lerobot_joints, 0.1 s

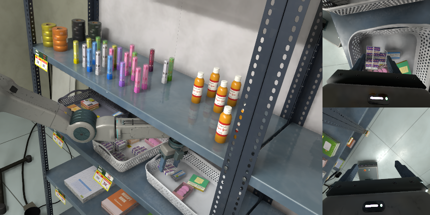R joints 48 0 68 0 -116 0, 725 -240 123, 0 0 -100, 0 -100 0, 110. L joints 62 4 32 -2 -101 -65, 783 303 82, -11 6 -99, 87 49 -7, 60. Torso joints 915. Camera 621 -659 908, 9 86 -49, 99 -4 11
{"right_j1.pos": 47.8, "right_j2.pos": 0.0, "right_j3.pos": 68.3, "right_j4.pos": -0.1, "right_j5.pos": -115.9, "right_j6.pos": 0.0, "right_grip.pos": 100, "left_j1.pos": 62.3, "left_j2.pos": 3.9, "left_j3.pos": 32.5, "left_j4.pos": -2.2, "left_j5.pos": -100.9, "left_j6.pos": -64.5, "left_grip.pos": 54, "t1.pos": 915.2}

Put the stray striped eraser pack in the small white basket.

{"right_j1.pos": 47.8, "right_j2.pos": 0.0, "right_j3.pos": 68.3, "right_j4.pos": -0.1, "right_j5.pos": -115.9, "right_j6.pos": 0.0, "right_grip.pos": 100, "left_j1.pos": 64.9, "left_j2.pos": 5.8, "left_j3.pos": 27.3, "left_j4.pos": 4.2, "left_j5.pos": -101.6, "left_j6.pos": -46.8, "left_grip.pos": 52, "t1.pos": 915.2}
